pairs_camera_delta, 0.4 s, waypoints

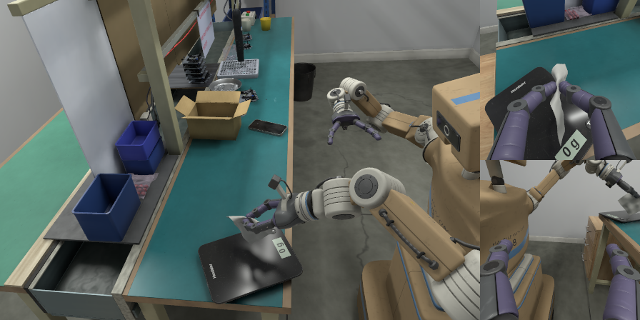R 360 -66 1082, -1 66 -75, -99 9 9, 126, tips 0 -74 146, 0 74 147. L 24 136 793, -71 26 66, 42 -59 69, 0, tips 0 6 147, 0 -10 147. Camera 1453, -9 -79 -61

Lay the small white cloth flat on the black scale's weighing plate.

R: position x=+0 y=+0 z=+0 rotation rx=+0.1 ry=+0.0 rz=+0.0 | L: position x=-16 y=+66 z=-16 rotation rx=+1.2 ry=-2.6 rz=+2.1 thumb thumb_x=+0 thumb_y=-14 thumb_z=-7 index index_x=+0 index_y=+19 index_z=-9
